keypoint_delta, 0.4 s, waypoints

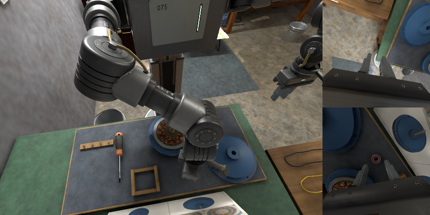R 80 594 157, 0 100 0, -30 0 -95, 48. L 424 478 384, -1 100 0, -98 -1 -22, 28. Base. Camera 672, -3 81 58, 100 4 0

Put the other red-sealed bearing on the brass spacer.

R500550502 L500500500
